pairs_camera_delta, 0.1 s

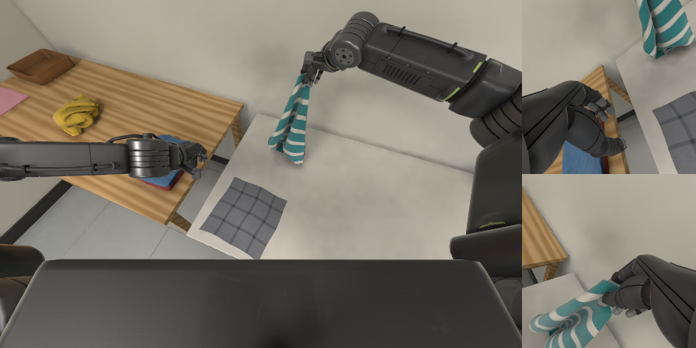R 130 -273 553, -18 43 88, -11 -90 42, 0, tips 13 38 105, 20 46 107, 1 44 106, -11 38 102, -23 40 92. L -179 -23 538, 0 50 87, -17 85 -49, 34, tips 12 -16 105, 18 -63 105, 3 -63 105, -11 -63 102, -23 -64 92. Base. Head 0 60. Camera 1484, 0 -50 -87

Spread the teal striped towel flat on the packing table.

R: position x=+0 y=-15 z=-26 thumb thumb_x=+3 thumb_y=+31 thumb_z=-16 index index_x=-4 index_y=-19 index_z=-8 middle middle_x=+3 middle_y=-10 middle_z=-5 ring ring_x=+0 ring_y=-1 ring_z=-1 little little_x=+0 little_y=+0 little_z=+0 | L: position x=+1 y=-16 z=-27 thumb thumb_x=+0 thumb_y=+0 thumb_z=+0 index index_x=+0 index_y=+0 index_z=+0 middle middle_x=+0 middle_y=+0 middle_z=+0 ring ring_x=+0 ring_y=+0 ring_z=+0 little little_x=+0 little_y=+0 little_z=+0 | base forward=+0 left=+0 turn_left=+0.0 | head pan=-0.1 tilt=+0.0
